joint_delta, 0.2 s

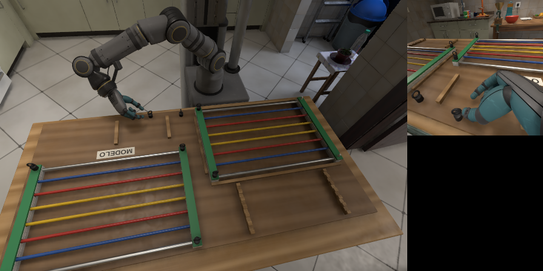R joints 60 37 -15 75 52 99 -59, 318 -314 54, -6 73 -68, 99 -3 -13, 11, tips 12 23 104, 13 56 105, 5 36 62. Torso joints 357. Base. Camera 831 -222 612, -55 16 -82, 19 98 6

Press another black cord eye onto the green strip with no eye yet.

R499498500503500499500500t500500500i500500500m500500500 B500500500
